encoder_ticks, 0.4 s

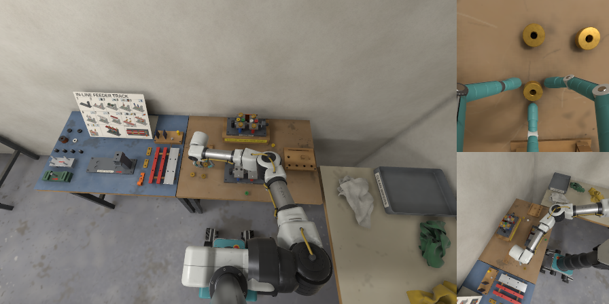R joints 68 -4 -100 71 71 -75 21, 537 169 14, 0 0 -100, 54 84 0, 38, tips 0 -26 199, 22 13 199, -22 13 199. Torso joints 487. Base. Camera 41 1 1172, 45 3 -89, 5 -100 0
2818,2006,912,2851,2854,1191,2289,38,0,-26,199,22,13,199,-22,13,199,487,0,0,2048

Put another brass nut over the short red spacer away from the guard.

2819,2007,912,2852,2854,1191,2290,27,0,-20,199,16,9,199,-17,10,199,487,0,0,2048
